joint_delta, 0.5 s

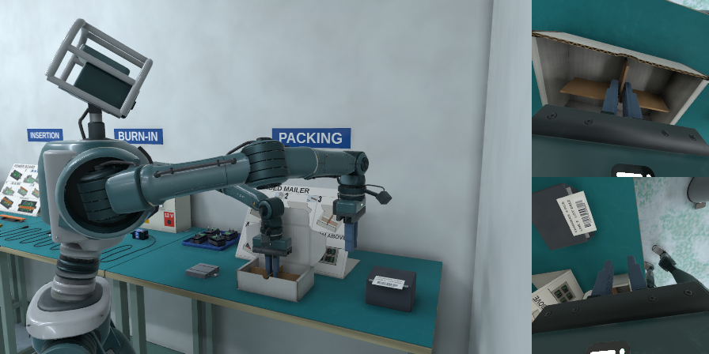R joints 103 25 -110 54 -72 85 -105, 612 -230 190, 0 0 -100, -75 -66 0, 24. L joints 83 9 -102 75 -93 75 -71, 490 -4 40, 1 -2 -100, -67 74 -2, 9. Torso joints 437. Base. Camera 67 -1016 493, 37 92 -14, 93 -37 -1

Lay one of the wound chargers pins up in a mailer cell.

L520508510521509517515507 B500500500
